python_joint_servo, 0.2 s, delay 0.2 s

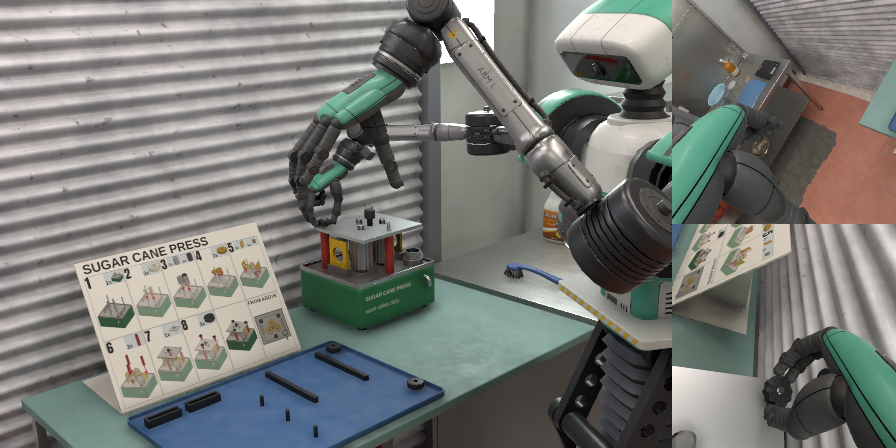R joints 37 85 -39 45 118 -62 -56, 387 -722 231, 0 -1 -100, 99 11 0, 31, tips 15 25 125, 23 71 125, 6 71 125, -10 40 66, -21 39 60. L joints 89 41 -44 95 62 -109 38, 505 208 526, 0 0 -100, -100 0 0, 96, tips 15 12 123, 21 -106 124, 4 -106 125, -13 -107 122, -28 -104 102. Torso joints 446. Base. Camera 688 1154 739, -17 -95 -26, -98 18 -4
right.servo_j([0.650, 1.478, -0.677, 0.794, 2.060, -1.084, -0.982])
right.gripper.move(0.031)
right.move_thumb(0.015, 0.025, 0.125)
right.move_index(0.023, 0.071, 0.125)
right.move_middle(0.006, 0.071, 0.125)
right.move_ring(-0.010, 0.040, 0.066)
right.move_little(-0.021, 0.039, 0.060)
left.servo_j([1.551, 0.712, -0.771, 1.661, 1.087, -1.900, 0.668])
left.gripper.move(0.096)
left.move_thumb(0.015, 0.012, 0.123)
left.move_index(0.021, -0.106, 0.124)
left.move_middle(0.004, -0.106, 0.125)
left.move_ring(-0.013, -0.107, 0.122)
left.move_little(-0.028, -0.104, 0.102)
torso.move(0.446)
base.move(0.000, 0.000, 0.000)

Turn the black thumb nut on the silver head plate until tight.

right.servo_j([0.555, 1.522, -0.650, 0.865, 2.086, -1.013, -0.883])
right.gripper.move(0.010)
right.move_thumb(0.017, 0.043, 0.119)
right.move_index(0.022, 0.062, 0.123)
right.move_middle(0.006, 0.062, 0.122)
right.move_ring(-0.010, 0.040, 0.063)
right.move_little(-0.020, 0.039, 0.057)
left.servo_j([1.550, 0.714, -0.770, 1.662, 1.088, -1.900, 0.667])
